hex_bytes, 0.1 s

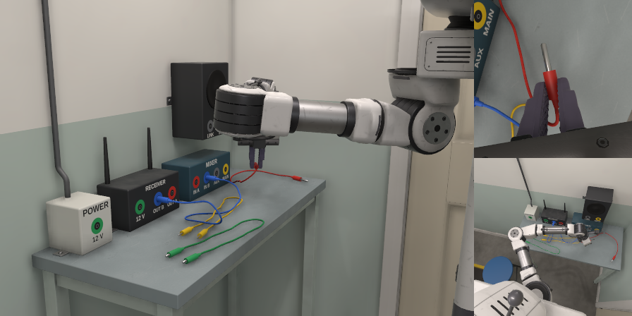R 55 304 1301, -3 93 37, 100 0 7, 12. Base. Camera 398, 0 22 98, 100 0 0

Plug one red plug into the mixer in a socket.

7E27757F88A0800666FEE800800800
